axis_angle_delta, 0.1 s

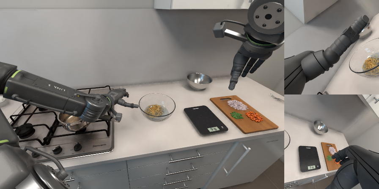R 537 24 400, 0 0 -100, 100 0 0, 81, tips 13 -10 103, 18 89 104, 3 90 105, -11 90 102, -24 88 86. L 451 389 201, 47 16 -87, -85 -18 -49, 44, tips 104 -22 26, 18 -79 106, 3 -78 105, -10 -79 102, -27 -77 91. Camera 125 53 569, 67 47 -57, 57 -82 0

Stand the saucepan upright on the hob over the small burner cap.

done
